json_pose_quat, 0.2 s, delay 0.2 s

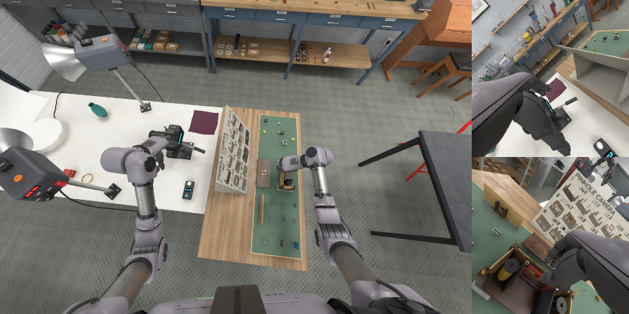R 443 -279 109, 4 3 -100, 5 100 3, 20, tips 15 29 125, 22 64 126, 5 64 126, -11 40 64, -27 38 57. L 480 270 319, 0 0 -100, -94 34 0, 96, tips 15 12 123, 26 -105 124, 5 -106 125, -16 -106 122, -40 -102 103. Base. Head -3 69. Camera 216 -3 939, 36 -2 -93, -5 -100 0
{"right": {"position": [0.443, -0.279, 0.109], "rotation": [0.018, 0.027, 0.999, 0.016], "gripper": 0.020, "thumb": [0.015, 0.029, 0.125], "index": [0.022, 0.064, 0.126], "middle": [0.005, 0.064, 0.126], "ring": [-0.011, 0.040, 0.064], "little": [-0.027, 0.038, 0.057]}, "left": {"position": [0.480, 0.270, 0.319], "rotation": [0.002, -0.574, 0.819, -0.001], "gripper": 0.096, "thumb": [0.015, 0.012, 0.123], "index": [0.026, -0.105, 0.124], "middle": [0.005, -0.106, 0.125], "ring": [-0.016, -0.106, 0.122], "little": [-0.040, -0.102, 0.103]}, "base": [0.000, 0.000, 0.000], "head": [-0.050, 1.200]}

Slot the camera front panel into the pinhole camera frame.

{"right": {"position": [0.422, -0.264, 0.140], "rotation": [0.015, 0.028, 0.999, 0.020], "ring": [-0.011, 0.040, 0.066], "little": [-0.027, 0.038, 0.059]}}
